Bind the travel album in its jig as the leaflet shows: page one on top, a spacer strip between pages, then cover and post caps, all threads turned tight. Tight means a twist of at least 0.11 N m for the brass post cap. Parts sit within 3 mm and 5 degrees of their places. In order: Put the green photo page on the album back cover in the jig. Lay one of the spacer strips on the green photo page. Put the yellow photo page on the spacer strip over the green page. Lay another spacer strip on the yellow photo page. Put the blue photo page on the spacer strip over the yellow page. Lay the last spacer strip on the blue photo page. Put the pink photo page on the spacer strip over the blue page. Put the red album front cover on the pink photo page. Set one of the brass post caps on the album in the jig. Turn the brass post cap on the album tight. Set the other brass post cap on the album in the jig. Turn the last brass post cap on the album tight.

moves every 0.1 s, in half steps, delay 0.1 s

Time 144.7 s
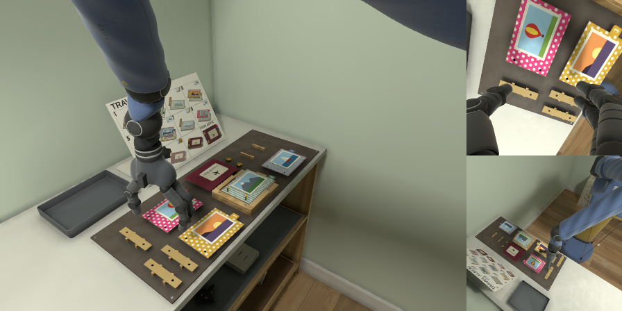C532 R449637388501600499597499474118t500429676i515569678m485570678e466470313

B485507561
B487506552
B490505541
B494503527
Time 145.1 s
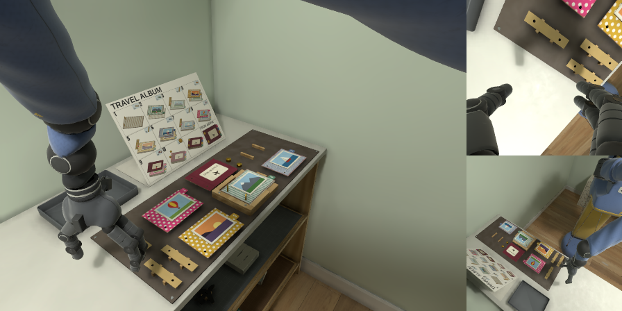C532 R430637360501600500599499490118t500429676i515569678m485570678e460471288

B497501514
hold
hold
hold
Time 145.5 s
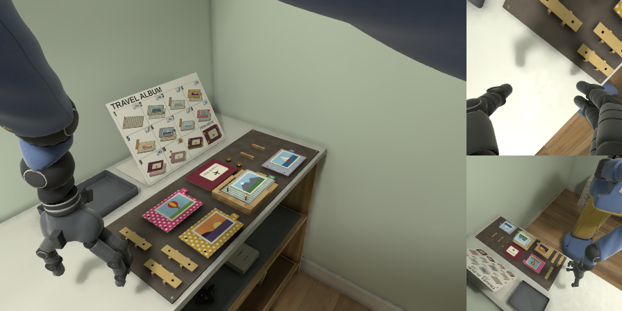C532 R428638355501600500600499493118t500429676i515569678m485570678e459471284

hold
R502496496
E488495
E461483
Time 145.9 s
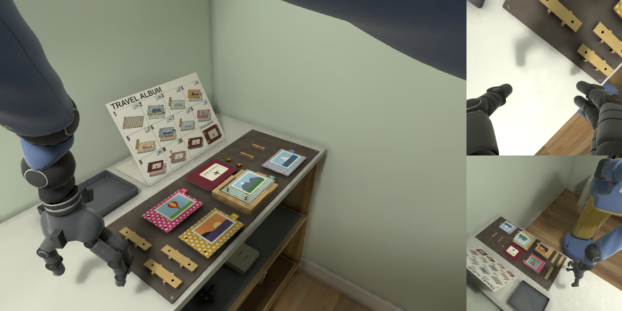C532 R428637355501600500600499493118t500429676i515569678m485570678e459471284

E429469
E404459
E397456
E410462
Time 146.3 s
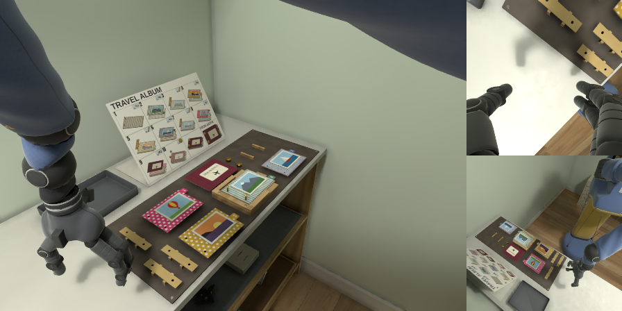C532 R428638356501600500600499492118t500429676i515569678m485570678e459471285

E441475
hold
hold
hold
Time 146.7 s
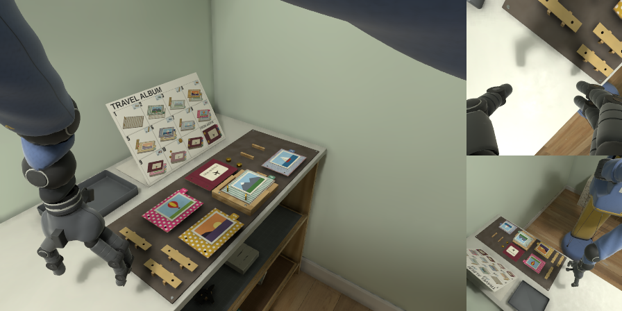C532 R428638356501600500600499492118t500429676i515569678m485570678e459471285

hold
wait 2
R521496505500512500500
R546498514500526500500
R568498524500542500500
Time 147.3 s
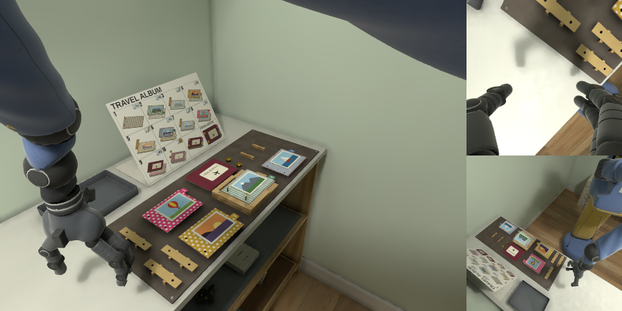C532 R431637357501600500599499486118t500429676i515569678m485570678e459469286

R585498530500552500500
R594500533501556498500
R592504533501556498500
R575520527499546497500
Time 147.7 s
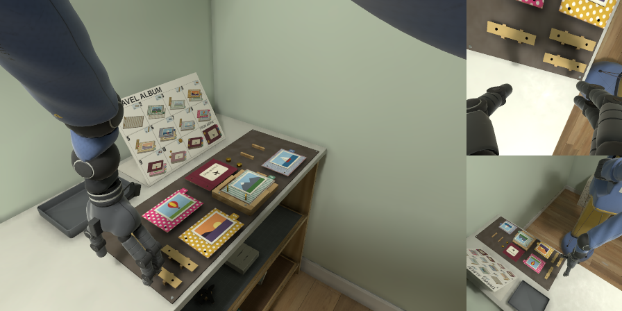C532 R450638363501600499586499449118t500429676i515569678m485570678e461465295

R555536518499532497500
R531538509501518498500
R510528501
R501512496
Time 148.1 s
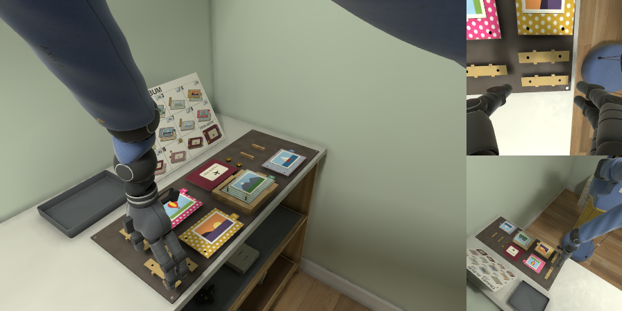C532 R460646367502600498573498432118t500429676i515569678m485570678e459470302

hold
hold
hold
hold
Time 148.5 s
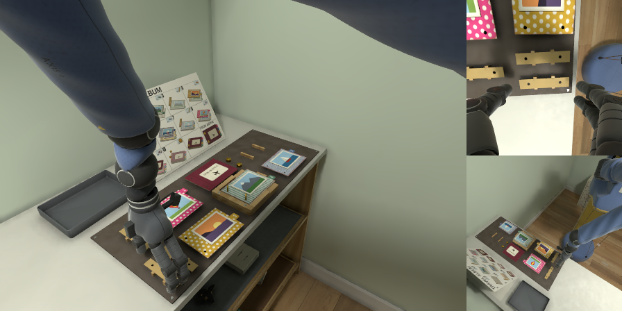C532 R460647367502600499573498432118t500429676i515569678m485570678e459471302

hold
R501498498
R499498497
hold
hold
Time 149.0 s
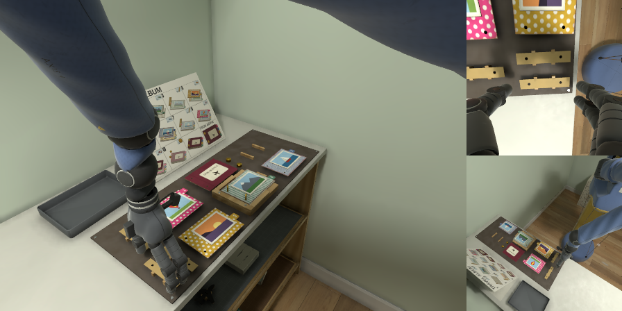C532 R459647367502600499573498432118t500429676i515569678m485570678e459471302

hold
R501514496
R501530496
R503534497
R503526497
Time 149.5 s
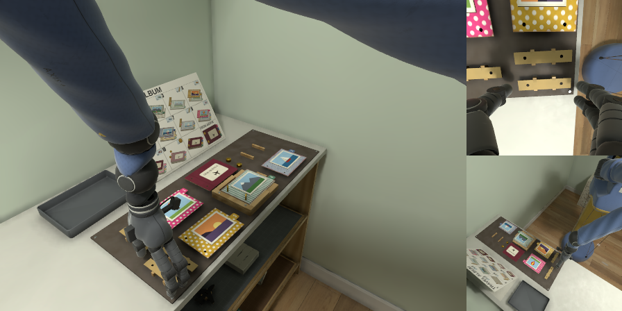C532 R459651367502600499573497432118t500429676i515569678m485570678e457476303

R503514497
hold
hold
R501496498500502500500t500505500i500496500m500496500
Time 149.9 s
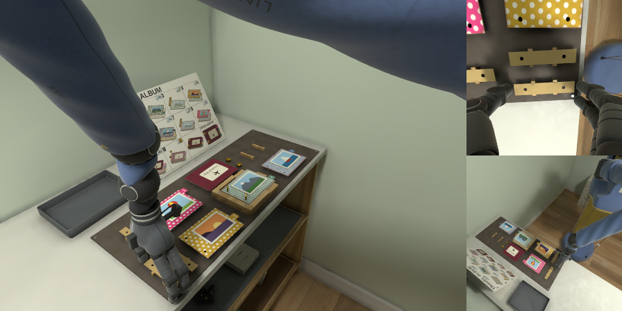C532 R460655367502600499573498432118t500429676i515569678m485570678e457478303

Ri500495500m500495500
Rt500505500i500495500m500495500
Ri500495500m500495500
hold
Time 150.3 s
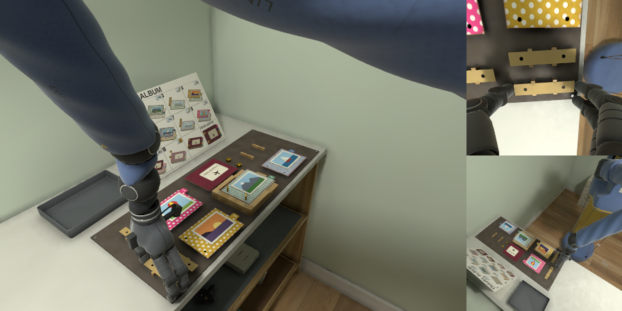C532 R459654367502600499573498431109t500434676i515565678m485565678e457477303

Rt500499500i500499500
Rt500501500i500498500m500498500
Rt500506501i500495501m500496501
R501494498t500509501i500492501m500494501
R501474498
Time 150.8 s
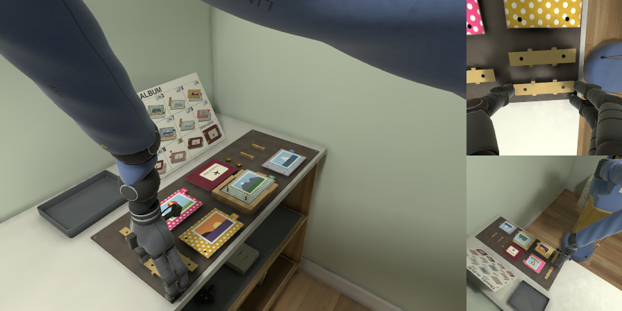C532 R459654367502600499573498431103t500435677i515563678m485559679e457477303

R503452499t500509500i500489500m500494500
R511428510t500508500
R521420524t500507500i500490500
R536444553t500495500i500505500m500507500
